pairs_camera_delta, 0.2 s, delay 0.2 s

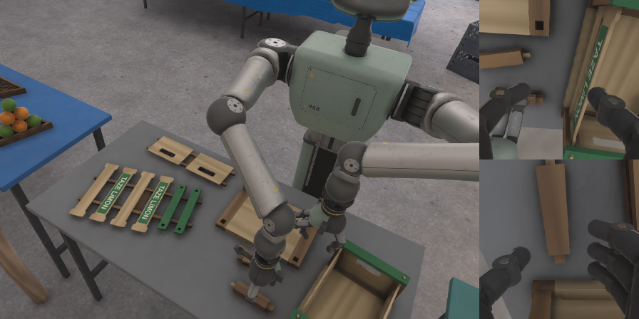R 57 365 983, -6 72 69, 54 -56 63, 53, tips 0 -37 144, 23 34 147, 0 34 147, -23 35 147. L 217 226 957, -9 71 70, 85 42 -32, 53, tips 0 37 145, 23 -103 129, 0 -35 147, -23 -102 129. Base. Camera 1827, 6 -72 -69

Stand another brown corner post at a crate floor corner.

R: position x=+3 y=+21 z=+16 grip=-7 thumb thumb_x=+0 thumb_y=+4 thumb_z=+1 index index_x=+0 index_y=-5 index_z=+0 middle middle_x=+0 middle_y=-5 middle_z=+0 ring ring_x=+0 ring_y=-5 ring_z=+0 | L: position x=+0 y=+0 z=+0 rotation rx=+0.0 ry=+0.0 rz=+0.0 grip=+1 thumb thumb_x=+0 thumb_y=+0 thumb_z=+0 index index_x=+0 index_y=+0 index_z=+0 middle middle_x=+0 middle_y=+0 middle_z=+0 ring ring_x=+0 ring_y=+0 ring_z=+0 | base forward=+0 left=+0 turn_left=+0.0
